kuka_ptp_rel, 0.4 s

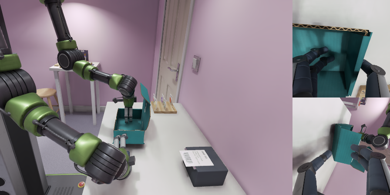R joints 29 2 74 39 -81 -131, 454 -206 885, 11 96 -25, -29 27 92, 47, tips 0 -33 146, 12 31 147, -12 32 147. L joints -29 9 75 -39 -101 -64, 472 89 839, 5 4 -100, 5 100 4, 47, tips 0 33 145, 12 -40 144, -12 -24 146. Torso joints 757. Base. Camera 455 -699 1304, 12 91 -39, 99 -10 7

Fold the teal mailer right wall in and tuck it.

R: PTP_REL {A1 -5.32, A2 -2.17, A3 2.17, A4 -0.81, A5 3.79, A6 4.56}
R: GRIP(47.6)
R: SET_thumb({thumb_x 0.0, thumb_y 1.1, thumb_z 0.2})
L: GRIP(32.1)
